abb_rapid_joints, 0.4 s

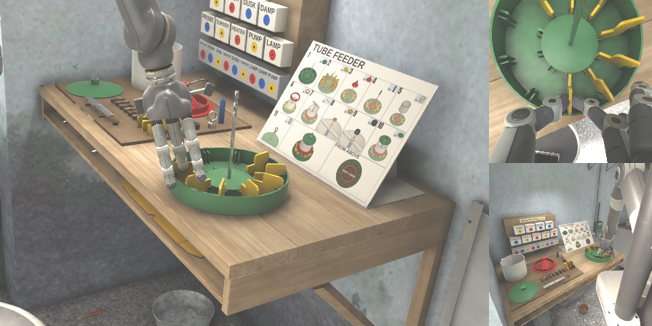R joints -13 32 -17 120 30 17 43, 597 -20 907, 28 -2 -96, 17 -98 7, 0, tips 0 -13 175, 30 103 174, 0 10 177, -30 94 177. Torso joints 801. Camera 703 -1223 1433, 2 92 -40, 100 2 10
MoveAbsJ [-13.3,32.4,-17.4,120.0,29.9,16.9,43.1], vmax, fine, tool0;
g_MoveTo 0.0;
Set_thumb [0.0,-12.9,175.0];
Set_index [30.3,102.9,173.5];
Set_middle [0.0,9.9,177.3];
Set_ring [-30.3,94.5,176.5];
Set_torso [801.0];

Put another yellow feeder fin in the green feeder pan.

MoveAbsJ [-13.7,31.9,-17.9,120.0,29.5,17.4,43.3], vmax, fine, tool0;
g_MoveTo 5.7;
Set_thumb [0.0,-16.7,175.1];
Set_index [30.3,101.9,173.5];
Set_middle [0.0,14.0,177.6];
Set_ring [-30.3,94.4,176.6];
